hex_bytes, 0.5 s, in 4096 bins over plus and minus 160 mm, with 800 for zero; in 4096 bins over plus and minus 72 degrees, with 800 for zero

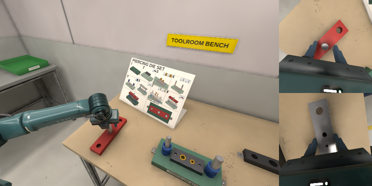R 472 521 57, 32 93 -19, -49 0 -87, 54. L -147 465 401, -4 93 36, 99 0 11, 52. Base. Camera 1388, 0 57 82, 100 0 0

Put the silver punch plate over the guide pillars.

7F676C55788480E6B699B800800800800800800870800800800
